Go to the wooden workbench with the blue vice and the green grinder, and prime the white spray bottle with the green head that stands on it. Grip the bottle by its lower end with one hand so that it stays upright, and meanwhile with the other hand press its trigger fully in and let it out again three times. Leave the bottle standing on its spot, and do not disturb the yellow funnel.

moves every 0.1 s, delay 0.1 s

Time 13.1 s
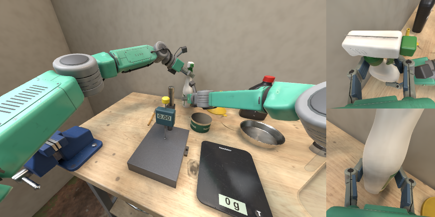C531 R535574410486541590599501515058e571523285 L534537411580553527532500405059e435518332

L500499498
hold
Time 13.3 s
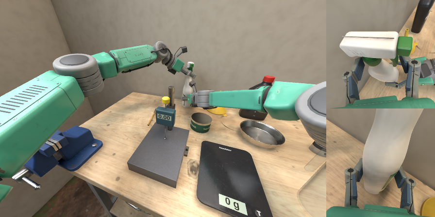C530 R535574410486541590599500516058e571523285 L534537411580553527532500405072e435518332

hold
hold
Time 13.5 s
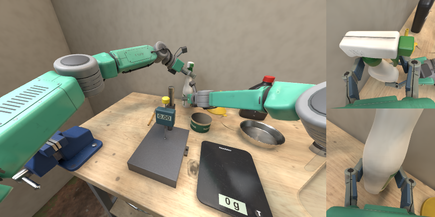C530 R535574410486541590599500516058e571523285 L534537411580553526531500405072e435518332

L500498497500500500460
L500498497500500500460
L500498497501500500460
hold
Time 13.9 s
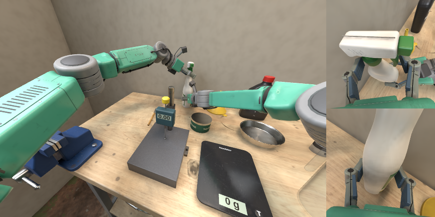C530 R535574410486541590599500516058e571523285 L534537411580553527531500405068e435518332

L500498498500500500460
L501498497499500500490
